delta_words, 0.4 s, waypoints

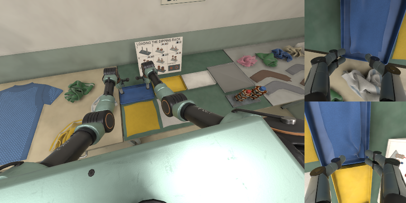R -51 686 541, -10 98 19, -22 -21 95, 47, tips 0 -33 145, 12 31 147, -12 31 147. L -244 684 494, 1 98 22, 25 21 -95, 47, tips 0 33 145, 12 -31 147, -12 -32 147. Base. Camera 769, 0 88 48, 100 0 0

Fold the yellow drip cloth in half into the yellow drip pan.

R right 13 down 2 near 34 tipnear 7 ccw 1 tipright 2 open 11t500495500i500505500m500505500 L right 9 down 3 near 34 tipnear 7 cw 1 tipright 1 open 10t500506500i500495500m500495500 B500500500
